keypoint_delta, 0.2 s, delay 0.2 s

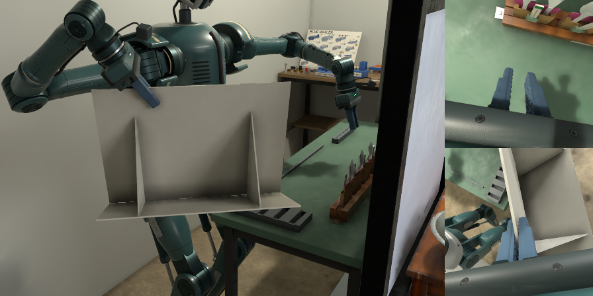R -149 234 935, 53 81 24, 11 22 -97, 3. L 459 480 1525, 23 96 -15, -56 1 -83, 18. Base. Camera 623, 0 34 94, 100 1 0

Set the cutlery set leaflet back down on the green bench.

R564502563494500509498497519 L432494562499501500499501500 B500500500
